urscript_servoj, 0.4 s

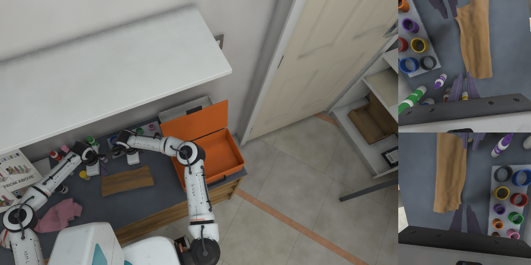R joints 95 17 -115 72 105 -72 -31, 531 -105 58, -5 1 -100, 99 -16 -5, 12. L joints 91 9 -110 61 103 -76 -50, 547 67 57, -5 1 -100, -99 16 5, 12. Torso joints 351. Base. Camera 63 -234 1281, 38 -15 -91, -38 -93 -1
servoj([1.6638, 0.2996, -1.9988, 1.2519, 1.8377, -1.2491, -0.5343]) # right
rq_move(230) # right
servoj([1.5946, 0.1648, -1.9125, 1.0643, 1.7989, -1.3281, -0.8740]) # left
rq_move(230) # left
set_torso([0.351])
set_base([0.000, 0.000, 0.0000])

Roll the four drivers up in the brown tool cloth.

servoj([1.7334, 0.4113, -2.0240, 1.5611, 1.7433, -1.1977, -0.3313]) # right
rq_move(133) # right
servoj([1.6555, 0.3226, -1.9301, 1.3973, 1.7235, -1.2646, -0.6975]) # left
rq_move(134) # left
set_base([0.000, 0.000, -0.0001])
